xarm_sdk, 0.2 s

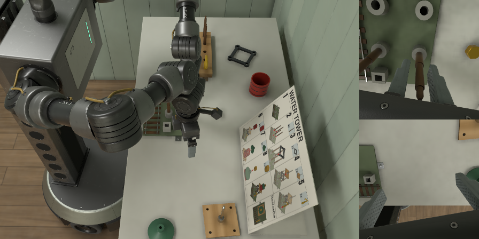R 510 -210 993, 0 0 -100, 35 -94 0, 110. L 486 36 856, 0 0 -100, 100 0 0, 29. Base. Camera 582 -835 1989, -9 57 -82, 99 14 0
right.set_servo_cartesian([509.8, -209.9, 992.5, 179.9, 0.1, 20.4])
right.set_gripper_position(850)
left.set_servo_cartesian([485.9, 36.1, 856.2, 179.8, -0.3, 90.1])
left.set_gripper_position(223)
base.move(0.0, 0.0, 0.0)

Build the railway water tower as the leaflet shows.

right.set_servo_cartesian([510.0, -209.9, 992.4, 179.9, 0.1, 20.4])
left.set_servo_cartesian([486.2, 36.1, 871.2, 179.8, -0.3, 90.1])
